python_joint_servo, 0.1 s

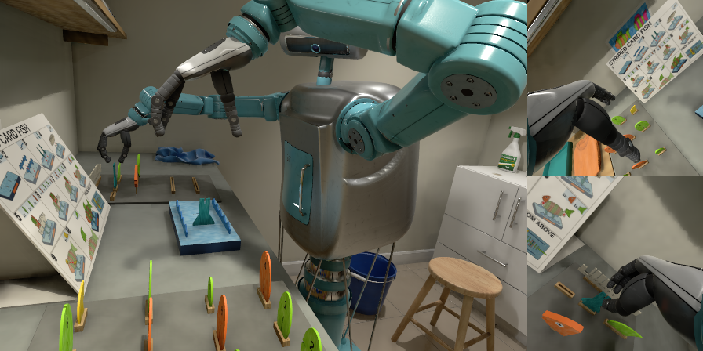R joints 88 54 -75 93 56 -64 43, 642 -305 115, 6 0 -100, 100 0 6, 22, tips 15 29 125, 24 65 126, 6 65 126. L joints -14 113 58 124 95 -79 54, 450 288 317, 0 0 -100, -100 0 0, 96, tips 15 12 123, 21 -106 124, 4 -106 125. Torso joints 223. Base. Camera 512 809 399, -30 -91 -28, -95 29 9
right.servo_j([1.543, 0.941, -1.302, 1.627, 0.973, -1.110, 0.750])
right.gripper.move(0.022)
right.move_thumb(0.015, 0.029, 0.125)
right.move_index(0.024, 0.065, 0.126)
right.move_middle(0.006, 0.065, 0.126)
left.servo_j([-0.245, 1.978, 1.014, 2.163, 1.662, -1.375, 0.943])
left.gripper.move(0.096)
left.move_thumb(0.015, 0.012, 0.123)
left.move_index(0.021, -0.106, 0.124)
left.move_middle(0.004, -0.106, 0.125)
torso.move(0.223)
base.move(0.000, 0.000, 0.000)

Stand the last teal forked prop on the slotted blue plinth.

right.servo_j([1.527, 0.934, -1.303, 1.613, 0.966, -1.096, 0.758])
right.gripper.move(0.008)
right.move_thumb(0.015, 0.035, 0.125)
right.move_index(0.024, 0.057, 0.126)
right.move_middle(0.006, 0.059, 0.126)
